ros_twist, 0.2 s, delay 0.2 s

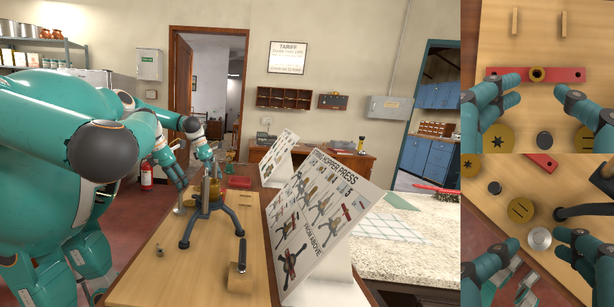R 345 56 124, 32 33 -89, 70 -71 -2, 37, tips 0 -28 146, 12 25 147, -12 27 147. L 449 223 95, 47 -2 -88, 0 -100 2, 36, tips 0 27 145, 12 -26 147, -12 -26 146. Base. Camera 562 -615 395, -8 97 -22, 99 9 7

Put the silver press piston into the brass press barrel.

right_twist: {linear: {x: 0.002, y: 0.002, z: -0.051}, angular: {x: 0.00, y: 0.00, z: 0.00}}
right_gripper: {position: 0.022}
right_thumb: {thumb_x: 0.000, thumb_y: 0.015, thumb_z: 0.000}
right_index: {index_x: 0.000, index_y: -0.013, index_z: 0.000}
right_middle: {middle_x: 0.000, middle_y: -0.014, middle_z: 0.000}
left_twist: {linear: {x: 0.000, y: 0.000, z: 0.000}, angular: {x: 0.00, y: 0.00, z: 0.00}}
left_gripper: {position: 0.035}
left_thumb: {thumb_x: 0.000, thumb_y: 0.000, thumb_z: 0.000}
left_index: {index_x: 0.000, index_y: 0.000, index_z: 0.000}
left_middle: {middle_x: 0.000, middle_y: 0.000, middle_z: 0.000}
cmd_vel: {linear: {x: 0.000, y: 0.000}, angular: {z: 0.00}}
